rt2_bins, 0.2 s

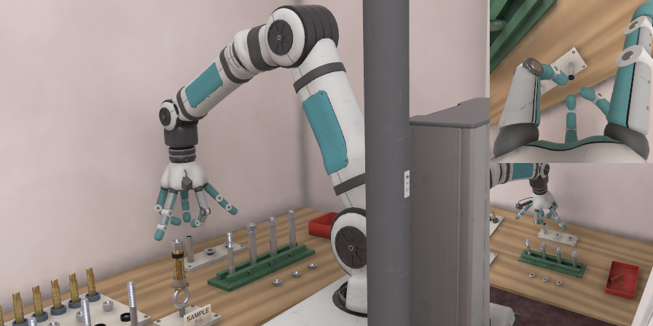R 582 -76 919, 0 0 -100, 100 -7 0, 29, tips 0 -22 133, 109 -35 133, 14 18 133, -14 18 132, -110 -36 132. Camera -417 850 1337, 65 -73 -20, -76 -65 -5

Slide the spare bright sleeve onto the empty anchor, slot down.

0 128 128 123 128 129 128 208 128 128 128 128 128 128 128 128 128 128 128 128 128 128 128
